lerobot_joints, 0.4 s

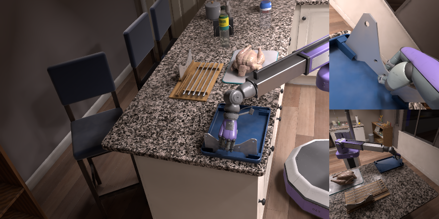R joints -67 88 269 28 -58 -57, 306 803 40, 8 9 -99, -40 92 5, 0, tips 16 41 122, 20 55 121, 4 54 122, -12 53 119, -28 52 107. Torso joints 672. Base. Camera -232 1699 1072, 57 -57 -59, -78 -61 -16
{"j1.pos": -66.7, "j2.pos": 88.1, "j3.pos": 268.9, "j4.pos": 28.4, "j5.pos": -58.1, "j6.pos": -57.4, "grip.pos": 0, "thumb_x.pos": 15.5, "thumb_y.pos": 40.7, "thumb_z.pos": 121.6, "index_x.pos": 20.3, "index_y.pos": 55.3, "index_z.pos": 121.1, "middle_x.pos": 4.1, "middle_y.pos": 54.5, "middle_z.pos": 122.5, "ring_x.pos": -12.4, "ring_y.pos": 52.8, "ring_z.pos": 119.3, "little_x.pos": -27.7, "little_y.pos": 51.5, "little_z.pos": 106.5, "t1.pos": 672.5, "forward.pos": 0.0, "left.pos": 0.0, "turn_left.pos": 0.0}

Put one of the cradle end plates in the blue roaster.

{"j1.pos": -67.0, "j2.pos": 87.8, "j3.pos": 265.1, "j4.pos": 27.6, "j5.pos": -56.8, "j6.pos": -57.7, "grip.pos": 0, "thumb_x.pos": 15.4, "thumb_y.pos": 39.7, "thumb_z.pos": 121.6, "index_x.pos": 20.3, "index_y.pos": 56.3, "index_z.pos": 121.2, "middle_x.pos": 4.1, "middle_y.pos": 55.5, "middle_z.pos": 122.5, "ring_x.pos": -12.4, "ring_y.pos": 53.8, "ring_z.pos": 119.3, "little_x.pos": -27.0, "little_y.pos": 51.7, "little_z.pos": 107.0, "t1.pos": 672.5, "forward.pos": 0.0, "left.pos": 0.0, "turn_left.pos": 0.0}
